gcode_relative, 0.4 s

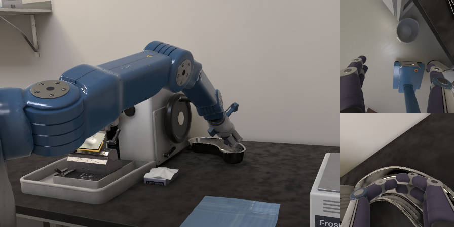R 626 -790 53, 54 -50 -68, -84 -40 -37, 0, tips 0 -8 129, 12 6 130, -12 3 129. L 659 225 98, 0 0 -100, 0 -100 0, 126, tips 0 75 145, 12 -74 147, -12 -74 147. Camera -579 -203 416, 93 -30 -19, -32 -95 -6

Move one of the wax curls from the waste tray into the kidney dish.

T1 G91 G1 X-1.4 Y1.0 Z-22.3 A-0.5 B0.0 C0.2 S0.3
